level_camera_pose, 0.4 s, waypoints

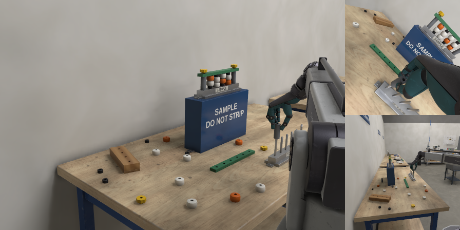R 390 375 1186, 0 100 -1, -82 0 57, 15, tips 15 32 122, 21 62 123, 4 62 122, -12 58 120, -28 59 107. Base. Camera 526, 0 27 96, 100 0 0
R597594546500600499418500557015t500500500i500500500m500500500r500500500l500500500 B500500500

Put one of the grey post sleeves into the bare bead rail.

R598600546500600499418500557001t501509497i499495499m499498499
